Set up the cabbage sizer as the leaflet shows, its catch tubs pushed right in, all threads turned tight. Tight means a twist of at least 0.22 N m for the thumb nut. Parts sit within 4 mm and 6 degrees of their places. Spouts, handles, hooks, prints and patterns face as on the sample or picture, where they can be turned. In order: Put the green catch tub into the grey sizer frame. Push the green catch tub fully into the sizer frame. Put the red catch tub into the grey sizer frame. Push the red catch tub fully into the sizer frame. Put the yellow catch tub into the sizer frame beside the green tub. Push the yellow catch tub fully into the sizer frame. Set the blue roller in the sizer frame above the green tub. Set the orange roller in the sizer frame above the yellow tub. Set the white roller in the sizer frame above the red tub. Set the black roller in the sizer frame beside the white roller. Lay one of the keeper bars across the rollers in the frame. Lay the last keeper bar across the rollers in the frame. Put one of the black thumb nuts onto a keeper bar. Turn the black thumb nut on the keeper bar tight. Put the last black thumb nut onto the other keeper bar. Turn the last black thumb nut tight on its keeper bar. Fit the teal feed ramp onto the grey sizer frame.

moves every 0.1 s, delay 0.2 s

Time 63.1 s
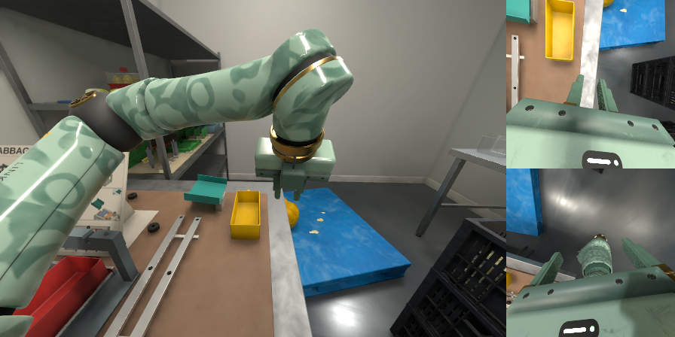C525 R607544260500600499557499418110e624514194 L518548323508591541599499483026e445512318 E525525

hold
hold
hold
hold
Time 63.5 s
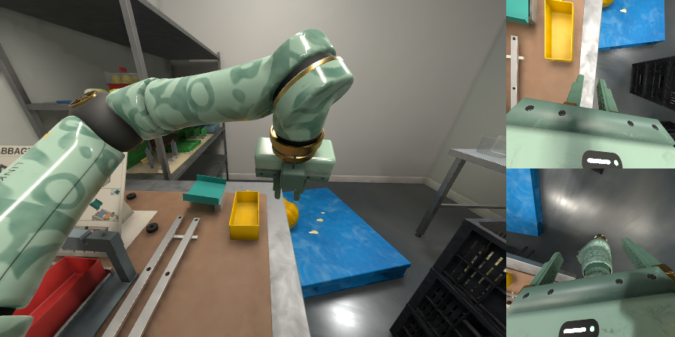C525 R607544260501600499557499418110e624514194 L518548323508591541599499483026e445512318 E525525

L497502506499500500512
L494506514497499500500
L490511524495498501500
L487515532493498501500
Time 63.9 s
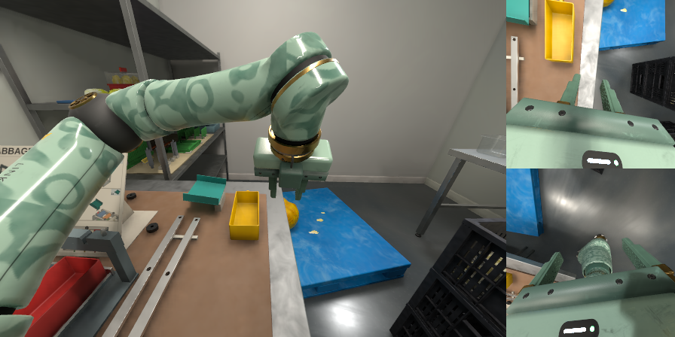C525 R607544260501600499557499418110e624514194 L517550327507592539599499484038e443513318 E525525

L485517538492497501500
L484518542492497501500
L484518542492497501500
L484518542492497501500
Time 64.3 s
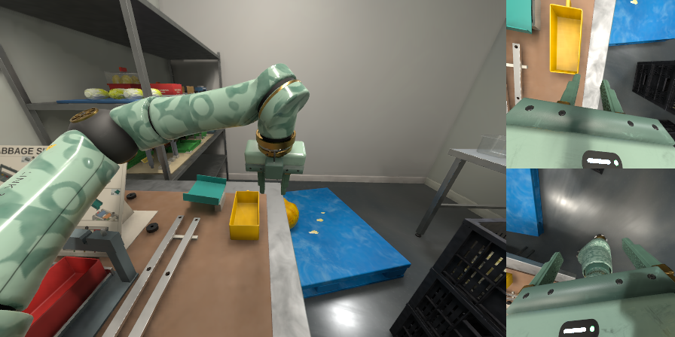C525 R607544260501600499557499418110e624514194 L511556342505596529599499488038e438519321 E525525

L483519543492497501500
L484518543492497501500
L484518543492497501500
L484518541492497501500
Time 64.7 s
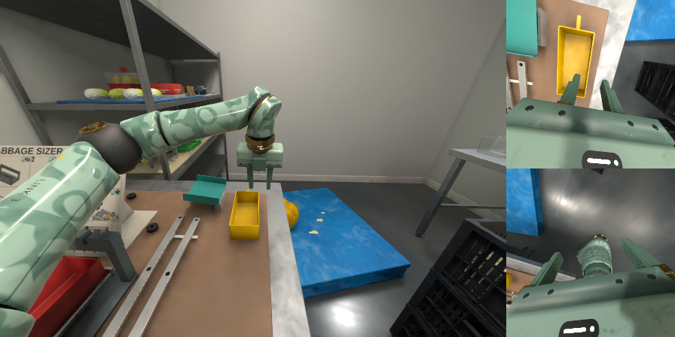C525 R607544260501600499557499418110e624514194 L504564360502599516600499492038e438525322 E525525

L486517538493497500500
L488514534494498500500
L491510526496498500500
L494506517498499500500
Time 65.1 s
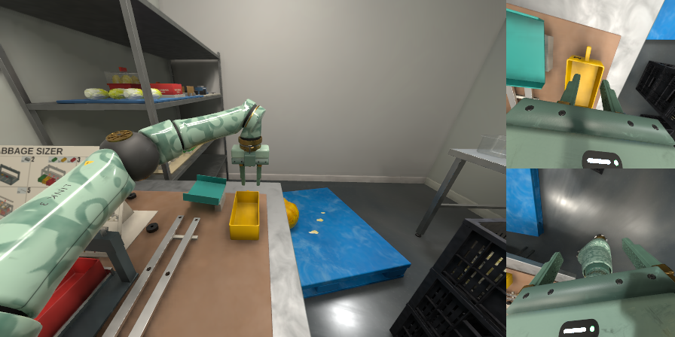C525 R607544260501600499557499418110e624514194 L497572379501600503600499497038e447528323 E525525

L497503510499499500500
L498502506
L499501503500500501500
hold
